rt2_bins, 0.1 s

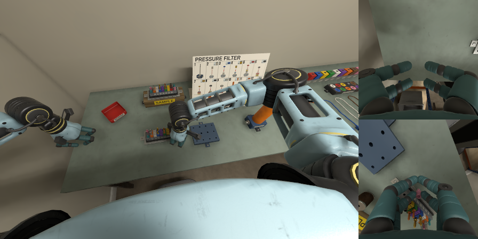R 336 -56 77, -1 0 -100, -82 58 0, 0, tips 19 -7 131, 19 6 131, -19 12 132, -19 -11 132. L 382 351 137, 0 0 -100, 0 -100 0, 20, tips 19 18 109, 19 -18 109, -19 -18 109, -19 18 109. Base. Head -11 58. Camera 120 -11 623, 52 -10 -85, -19 -98 0

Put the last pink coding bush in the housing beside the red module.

0 136 128 127 128 128 128 255 128 128 128 128 128 128 128 128 128 128 128 128 128 128 128 128 128 128 210 128 128 128 128 128 128 128 128 128 128 128 128 128 128 128 128 128
